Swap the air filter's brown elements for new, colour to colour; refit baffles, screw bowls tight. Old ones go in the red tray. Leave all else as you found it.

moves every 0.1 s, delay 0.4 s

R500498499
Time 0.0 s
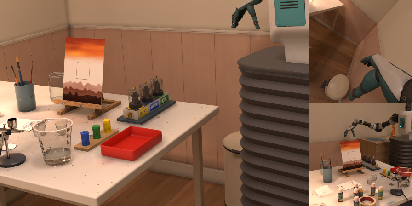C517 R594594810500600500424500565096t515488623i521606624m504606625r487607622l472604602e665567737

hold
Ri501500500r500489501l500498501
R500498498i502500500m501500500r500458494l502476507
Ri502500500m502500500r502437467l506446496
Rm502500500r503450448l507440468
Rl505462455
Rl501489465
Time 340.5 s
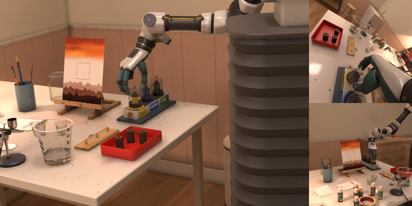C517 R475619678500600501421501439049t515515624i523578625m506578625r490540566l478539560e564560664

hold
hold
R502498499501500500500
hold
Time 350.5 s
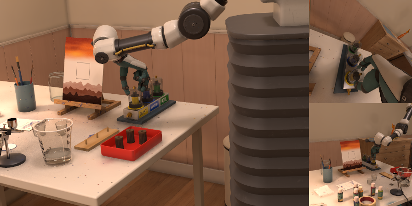C517 R474620678500600500582500557040t515519624i524574626m507574625r490542556l478541551e525555631

R502499499500449500500r500499502l500499502
R501498499501448501500r500498506l500499503
R501498499501448501500
R501498499500447500500t501500500l501499505
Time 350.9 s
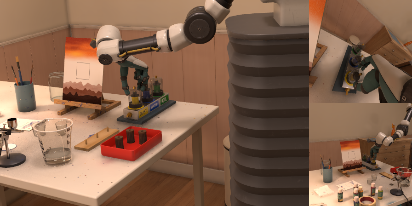C517 R474619678500600499567500574047t515516625i524578626m506578626r490542556l478541551e531561629

R501499500500447500500r500500502
R500499500500447501500r500500502l501499504
R500499499499448501500r500500502l500500502
R500498499499449500500r500500502
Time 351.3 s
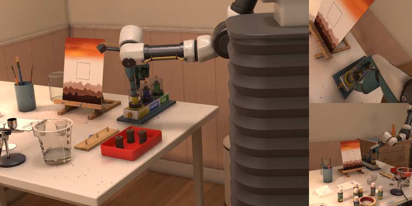C517 R474620678500600500498500600048t514515625i524578626m506579626r490540561l478540554e552572628

R500498499500450500500r500500502l500500501
R499498499499451501500
R500499499499454501500
R500499500499456500500
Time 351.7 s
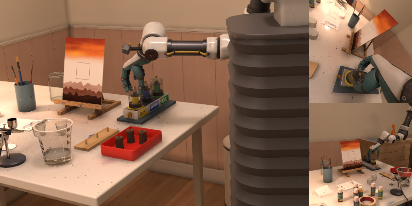C517 R474620678501600500428500569049t515515625i524578626m506579626r490540564l479539559e569574638

R500499500499456500500
R499497500499457500500
R499497500499457499500
R499498499499455499500
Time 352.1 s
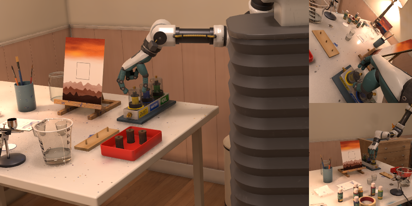C517 R474620678500600501400500505049t515515625i524578626m506579626r490540566l479539560e575568654

R500498499499453500500
R500498499499455500500
R500497499499458499500
R500497498499464499500
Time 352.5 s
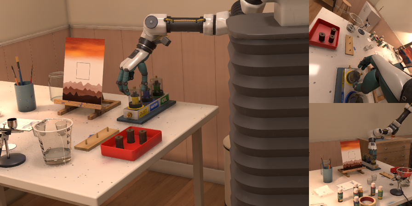C517 R474620678500600501417501445049t515515625i524578626m506579626r490540566l479539560e566561663

R501497498500479500500
R502497498
hold
hold
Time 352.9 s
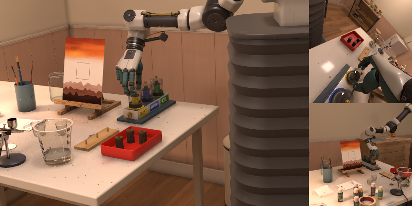C517 R474620678500600500475500403049t515515625i524578626m506579626r490540566l479539560e538551660

hold
R500498499500502499500t500503500i500497500m500497500
R500498498500507499500t500505500i500494500m500494500
R501498499500520500500t500505500
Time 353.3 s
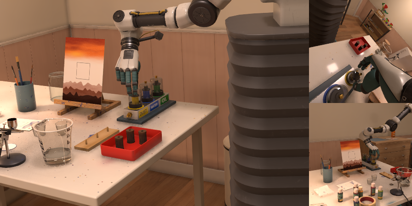C517 R474620678500600500486500401049t515515625i524578626m506579626r490540566l479539560e536550659

R502499500501534501500t500500499i500497500m500494500
R503498500501542501500t501505499i499496499m500498499
R503498499500546500500t502517497i498490498m500492497r500500498l500500498
R502499499499547500500t503529493i498485497m499486495r500500497
